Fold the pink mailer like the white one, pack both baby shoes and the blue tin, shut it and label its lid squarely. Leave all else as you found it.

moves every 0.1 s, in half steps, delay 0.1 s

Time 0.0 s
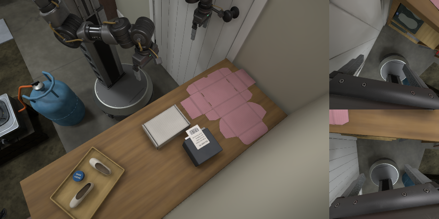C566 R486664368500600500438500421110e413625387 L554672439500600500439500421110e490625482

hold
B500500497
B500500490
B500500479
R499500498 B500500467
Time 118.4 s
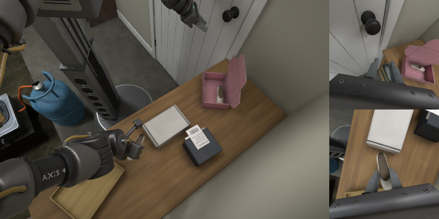C566 R483668284518597518590491457029e445553237 L554640413575566501502499400030e524588486

R596500578501488502500e577564519
R594500574502488503500
R597500575502488503500
R594500574500490504500
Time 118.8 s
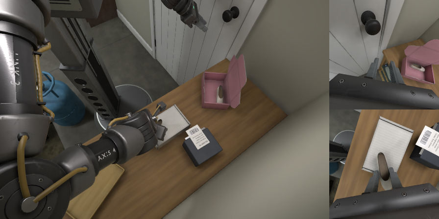C566 R502668299515597520593493465029e461565242 L554640413575566501502499400030e524588486

R593500577500488504500
R593498577499488503500
R593498577501488502500
R595500576501488502500
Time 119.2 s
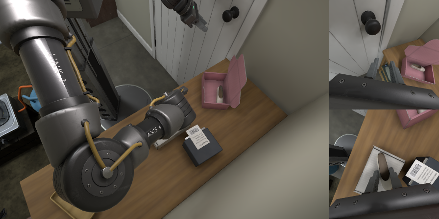C566 R520668314511597522596495472029e480575252 L554640413575566501502499400030e524588486

R594500574500488504500
R595500576500488504500e599516578
R595500576499488503500e595510583
R595502576499488503500e588508587
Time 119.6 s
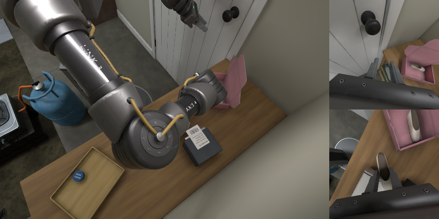C566 R539668329507597523598498480029e499578267 L554640413575566501502499400030e524587486

R593504577501490502500e582508593
R592506575501490502500e579502600
R586516569499490503500
R576528559499490503500
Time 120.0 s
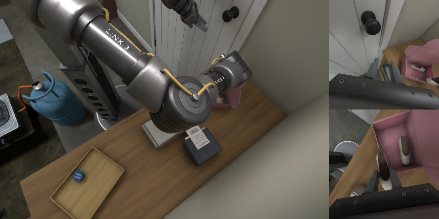C566 R557670344503597524599500488029e515579287 L554640413575566501502499400030e524588486

R549558538
R522582517
R504584502499500498500
R500564496501500497515
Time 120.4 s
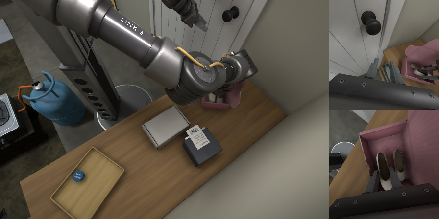C566 R564683349501597524600501490029e519585302 L554640413575566501502499400030e524588486

R500536496
R499514498
hold
hold
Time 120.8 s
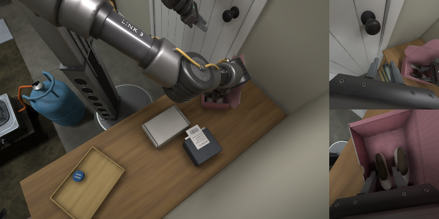C566 R564688349502597524600500491044e518588304 L554640413575566501502499400030e524588486

hold
hold
hold
R500454500
R496412498500500500503
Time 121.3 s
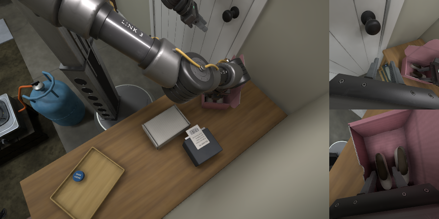C566 R563685349502597524600501490044e518587303 L554640413575566501502499400030e524588486

R483402480499506498500
R459428459500512500507
R431460444502524499500
R410482440501532497504e429500394
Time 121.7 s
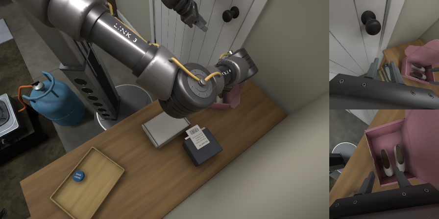C566 R557670343505597524598499482054e513581286 L554640413575566501502499400030e524588486

R396498439501536497500
R397498441501536497500
R396500439502536499500
R397498441501538497500
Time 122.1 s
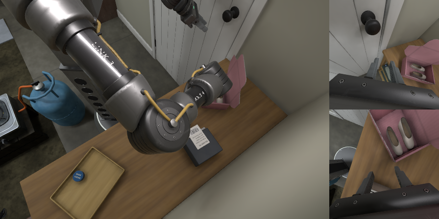C566 R537670331513597522591497459058e496582267 L554640413575566501502499400030e524588486

R396500439501538497500
R397500438501536497500
R396502437501536497500
R398500440499536498500
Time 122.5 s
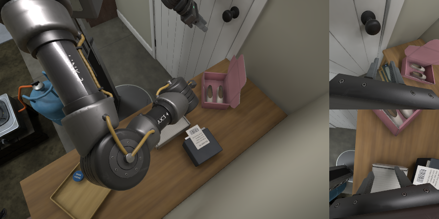C566 R516670318520596518577496437058e477580253 L554640413575566501502499400030e524588486

R397500441499536498500
R398500440499536498500e407456454
R396502439498536497500e407450458
R397500438498536497500
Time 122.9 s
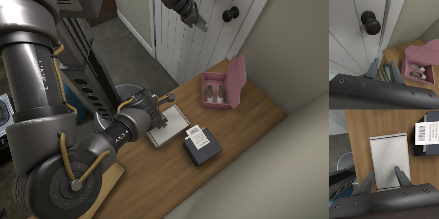C566 R496670306525596511559494420058e458572244 L554640413575566501502499400030e524587486

R394500438498536497500
R397500438500536496500
R397500438498536497500
R397500438498538497500
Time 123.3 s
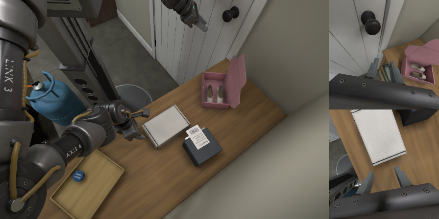C566 R475670294528596503537492408058e443562239 L554640413575566501502499400030e524587486

R400498439498536497500
R398500436498536497500
R397500434498538497500
R396500437496538498500
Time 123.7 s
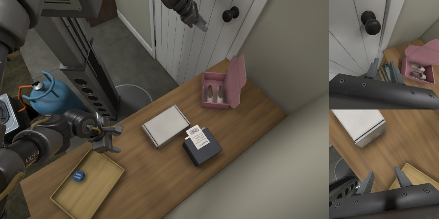C566 R455670281529595495513490401058e435558238 L554640413575566501502499400030e524587486

R394502438496538498500
R397506438496536498500
R397516438496536498500
R397524438496536498500
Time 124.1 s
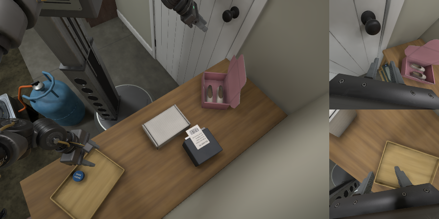C566 R434671268528595485488488401058e430559239 L554640413575566501502499400030e524587486

R397528441497536499500
R403528444497534499500e478536513
R439518465497522499500
R477508486
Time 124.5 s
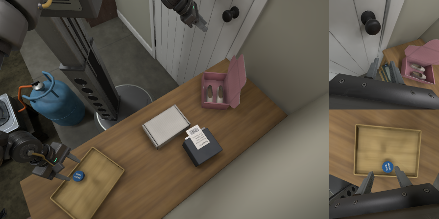C566 R416676258525594478467487406058e426565241 L553640413575566501502499400030e524588486

hold
hold
hold
R505534490508500498500
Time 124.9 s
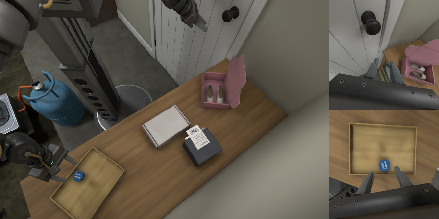C566 R416676258525594478467487407058e426566241 L554640413575566501502499400030e524588486

R511564479516500495500
R517570478
R513550487506500499500
R509526495
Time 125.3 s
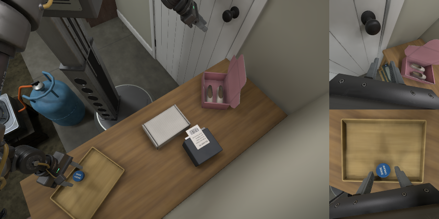C566 R418688254527595485467494406058e426570243 L554640413575566501502499400030e524588486

R503508501
hold
R498500501500500500481
hold
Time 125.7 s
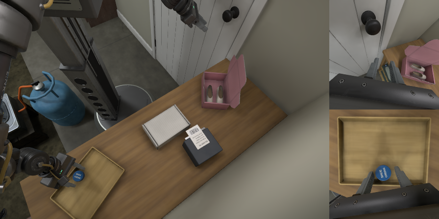C566 R419689254527595485467494406058e426571243 L554640413575566501502499400030e524588486

hold
hold
hold
hold
R504456502
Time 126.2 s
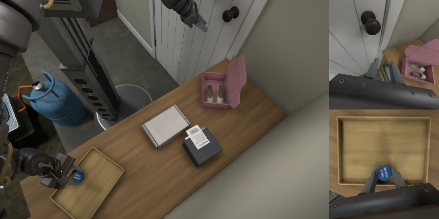C566 R419689254527595485467495406041e426571243 L554640413575566501502499400030e524588486

R511416507500498500500
R536410525498488501500
R565438549500478500500
R586456565500470500500
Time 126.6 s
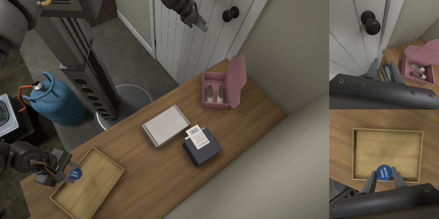C566 R425675259528595486474494404041e429559239 L554640413575566501502499400030e524588486

R593466568500468500500
R596476570499468498500
R597484572499468498500
R598490574497466499500
